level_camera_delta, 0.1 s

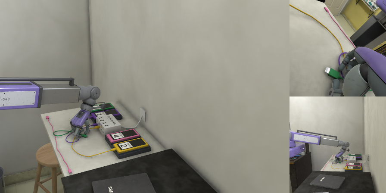R -292 784 1287, 5 100 1, -56 3 -83, 7, tips 17 29 105, 18 66 105, 6 36 87, -9 31 79, -18 32 70. Base. Camera 781, 1 39 92, 100 -3 0

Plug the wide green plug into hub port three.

R498500502500500500501t500501500i500500500m500500500r500500499l501500500 B500500500
